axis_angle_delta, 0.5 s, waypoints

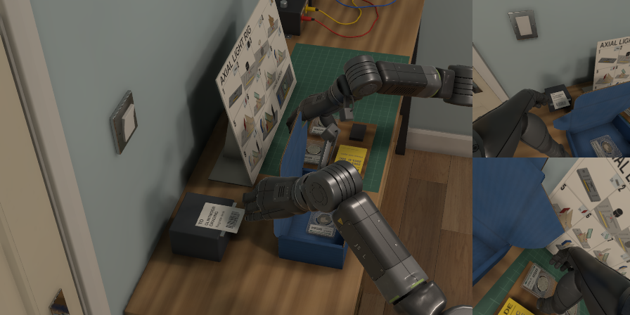R 635 -268 63, -1 -7 -100, 100 -6 0, 69, tips 15 4 124, 21 89 125, 4 88 125, -13 89 122, -27 91 109. L 650 100 214, -1 -50 -87, -100 2 0, 96, tips 15 12 123, 21 -106 124, 4 -106 125, -13 -107 122, -28 -104 102. Base. Camera 480 1132 1257, 18 -73 -66, -98 -19 -5

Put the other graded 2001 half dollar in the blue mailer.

right position: 0.1 -0.1 -3.7; gripper: 7.0; thumb: 0.0 0.1 0.0; index: 0.0 0.0 0.0; middle: 0.0 0.0 0.0; ring: 0.0 0.0 0.0; little: 0.0 0.0 0.0
left position: 0.0 0.0 0.0; rotation: 0.05 -1.00 0.03 0.1
base: 0.0 0.0 0.0
